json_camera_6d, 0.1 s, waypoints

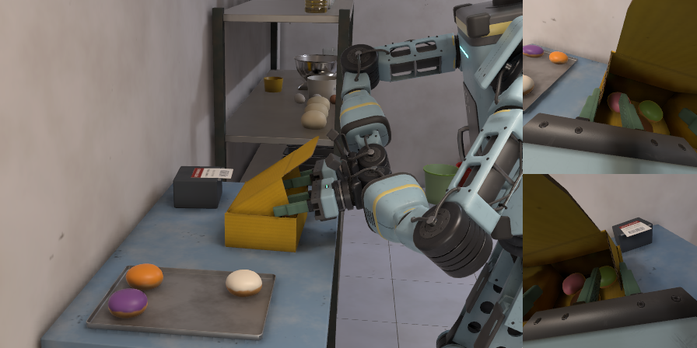R 59 19 1536, -96 21 21, 15 -26 95, 34. L 40 70 1381, -96 20 18, 11 -33 94, 35. Base. Camera 589, 0 -95 -31
{"right": {"position": [0.059, 0.019, 1.536], "rotation": [-0.252, -0.944, -0.212, 0.152, -0.255, 0.955], "gripper": 0.034}, "left": {"position": [0.040, 0.070, 1.381], "rotation": [-0.248, -0.922, -0.298, 0.105, -0.331, 0.938], "gripper": 0.035}, "base": [0.000, 0.000, 0.000]}

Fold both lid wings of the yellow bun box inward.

{"right": {"position": [0.059, 0.020, 1.536], "rotation": [-0.254, -0.943, -0.216, 0.153, -0.260, 0.953], "gripper": 0.034}, "left": {"position": [0.040, 0.072, 1.382], "rotation": [-0.259, -0.919, -0.298, 0.107, -0.334, 0.937], "gripper": 0.034}, "base": [0.000, 0.000, 0.000]}
